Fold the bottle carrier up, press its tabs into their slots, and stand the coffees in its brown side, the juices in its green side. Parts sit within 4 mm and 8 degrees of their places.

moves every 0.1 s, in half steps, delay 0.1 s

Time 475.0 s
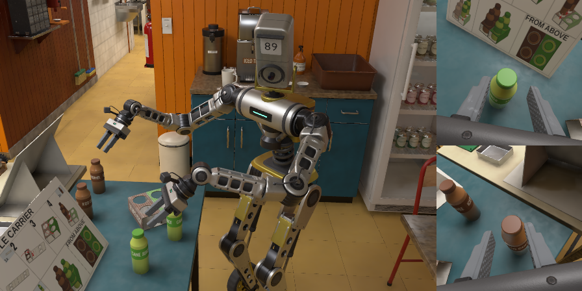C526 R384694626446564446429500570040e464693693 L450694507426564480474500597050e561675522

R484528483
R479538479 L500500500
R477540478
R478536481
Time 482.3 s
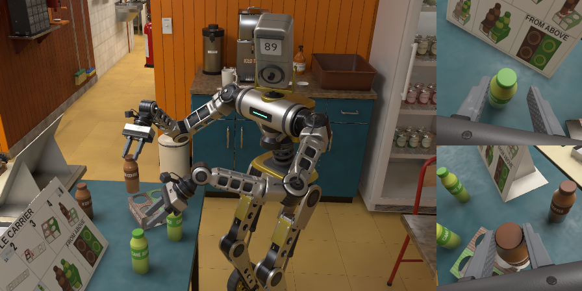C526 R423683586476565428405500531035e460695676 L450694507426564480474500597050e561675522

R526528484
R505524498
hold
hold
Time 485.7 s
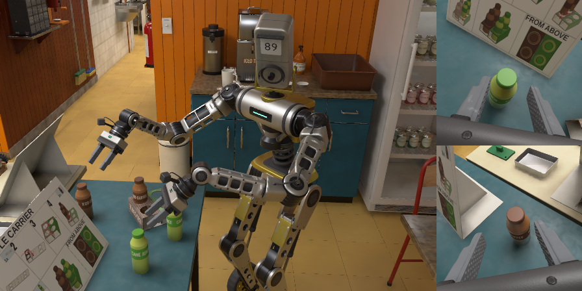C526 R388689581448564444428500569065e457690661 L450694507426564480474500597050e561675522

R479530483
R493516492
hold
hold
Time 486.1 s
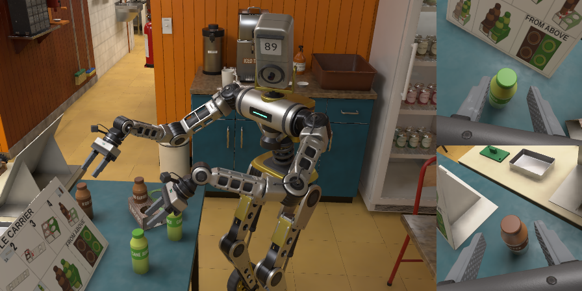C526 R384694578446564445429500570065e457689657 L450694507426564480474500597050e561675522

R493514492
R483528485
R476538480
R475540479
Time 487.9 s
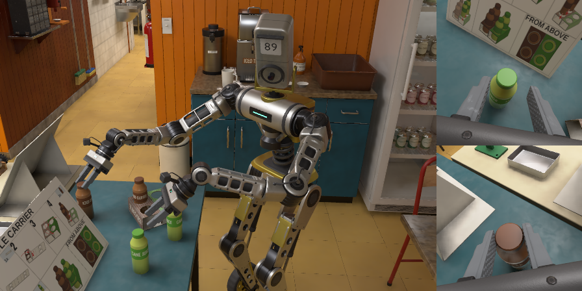C526 R377702572446564446429500571035e457685651 L450694507426564480474500597050e561675522

R567428459500482500500
R595446441500476500500
R613464432500470500500
R624476436500468500500e517520484
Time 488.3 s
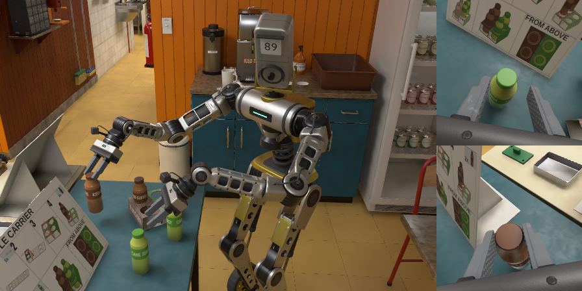C526 R393689562454565439420499560035e456683650 L450694507426564480474500597050e561675522

R628474446497466501500e518524486
R632474475498466499500
R632476508498468499500
R616482545500472500500
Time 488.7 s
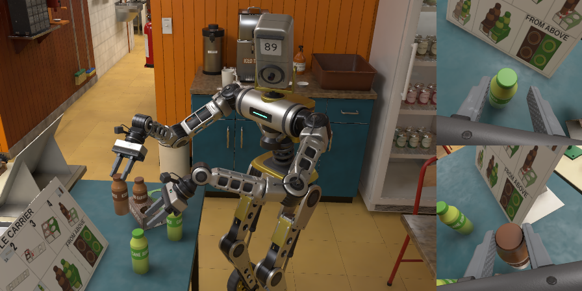C526 R420684554470565430408500540035e459688648 L450694507426564480474500597050e561675522

R597494567500476500500
R561514554500486500500
R527530526500494500500
R508526506
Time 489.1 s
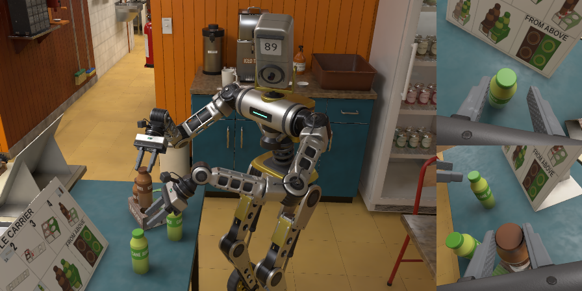C526 R438685565479565426404500527035e460694660 L450694507426564480474500597050e561675522

hold
hold
hold
R500510500e508510502 L500500500500500500515
R500524500e513516506 L498502499
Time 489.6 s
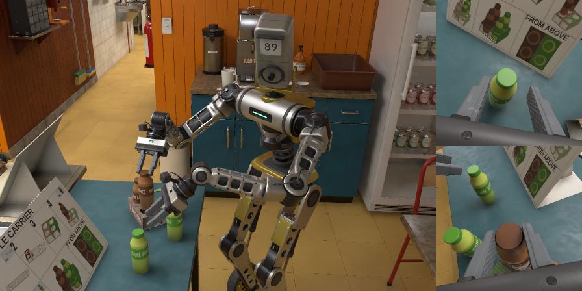C526 R438687565480565426403500526035e461696662 L450694507426564480474500597050e561675522

R500536500498500499500e514520511 L488514497
R500542500 L478526494
R500550500 L471536491
R502552501 L469538490
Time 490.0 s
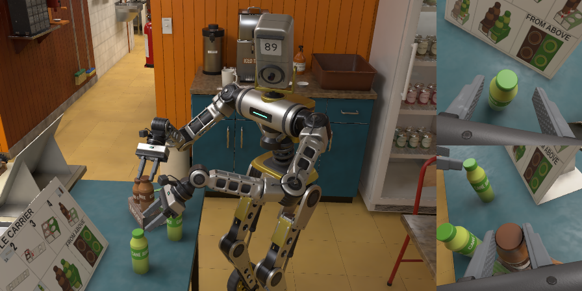C526 R438696565480564426404500526035e465701664 L447698506426564480474500597065e557676524

R501544503 L471536491
R499530502 L477528493
R500514500 L487516496
hold
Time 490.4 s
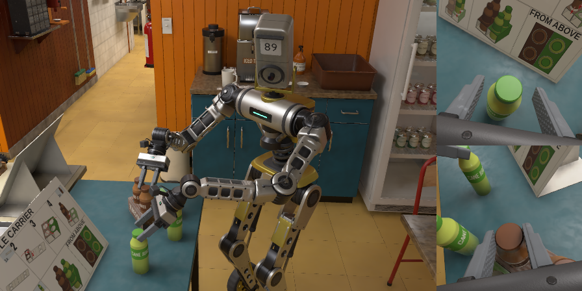C526 R438704565480564426403500526035e467703667 L441705504426564480474500597065e552677528

hold
hold
L501500498500500500460
L501500498500500500460
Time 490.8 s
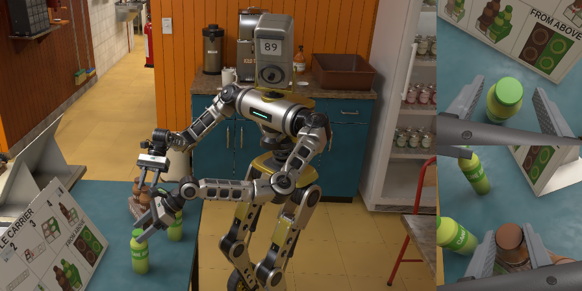C526 R438704565480564426403500526035e468703667 L441705504426564480474500597065e552677528

L500500500500500500460
L500500500500500500465
hold
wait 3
R500502500501500498530 L499472502
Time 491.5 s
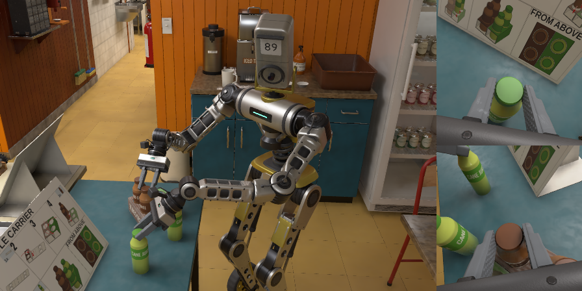C526 R438704565479564426404499526035e468703667 L441705504426564480474500597036e552677527

R501498503 L498444508500502500500
R503478517 L493410532499508502500
R505456536 L494400559500516500500
R495442557 L496398587499524502500
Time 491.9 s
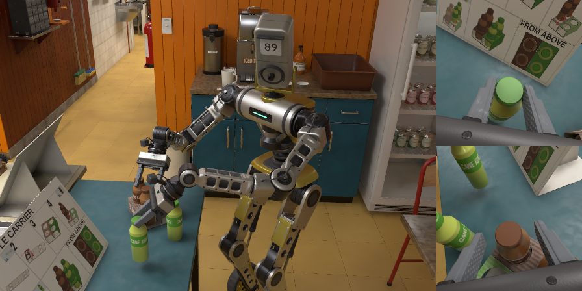C526 R439701568480564426404500526065e467703668 L440692508426565483478500598036e552673526

R477438571 L502406606499530502500
R451442579e479470548 L516410610502532501500
R433448583e481468549 L530408608502532501500
R424454583 L543410605500530500500
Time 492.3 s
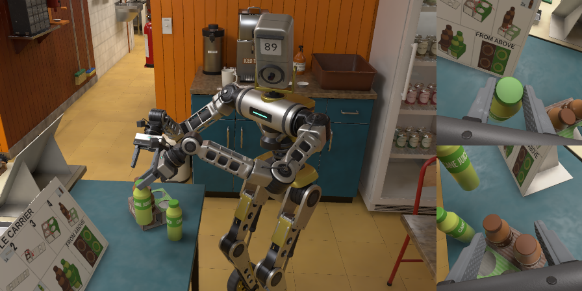C526 R431689583480564426404500526065e463697677 L442672530424565500499500600036e550665525

R422454582 L549414606500530500500
R422454582 L545428615499532502500
R426456580 L535454626499536502500
R440464564e489472519 L514500631502538501500
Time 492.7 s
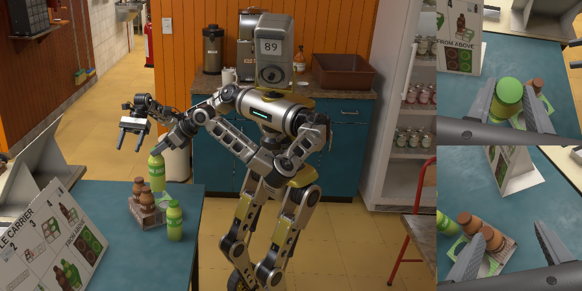C526 R415679601480564426403500526065e459689687 L452656554425564516522501598036e550659524

R459474544 L492544627502536501500
R478488523 L474578614502532501500
L467590600500528500500
L466596588500524500500
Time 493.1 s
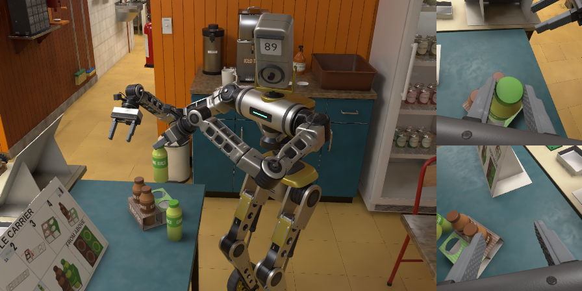C526 R407674609480564426403500526065e457685690 L449666580432564535546500589036e544664530

L471592575500520500500
L482578547500514500500
L490558520
L498532504
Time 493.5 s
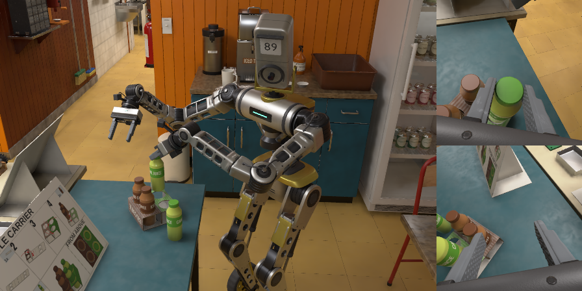C526 R407674609480564426404500526065e457685690 L444684593437564544557500582036e539673538

L500510500
hold
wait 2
L501510498
L501524498
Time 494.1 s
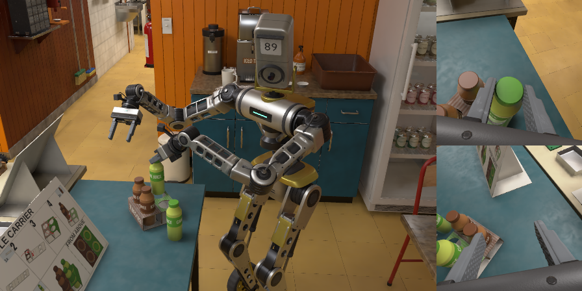C526 R407674609480564426404500526065e457685690 L444687593437564543557500582036e539675539

L501536498
L500542500
L500550500
L500552500
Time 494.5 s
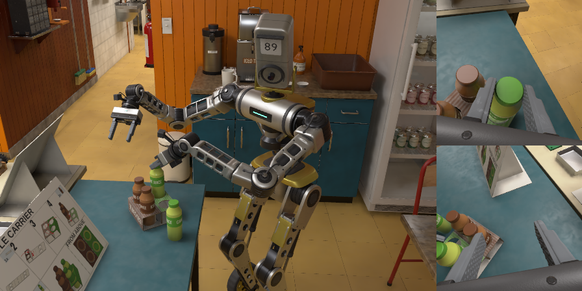C526 R407674609480564426404500526065e457685690 L444696593437564543557500582036e541680539

L501544498
L502530501
L502514501
hold
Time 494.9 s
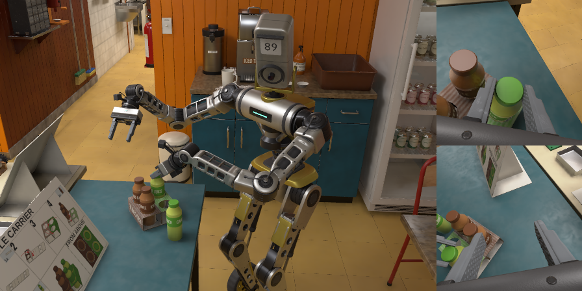C526 R407674609480564426404500526065e457685690 L444704593437564543557500582036e543684540

hold
L500502500500500500530
hold
hold
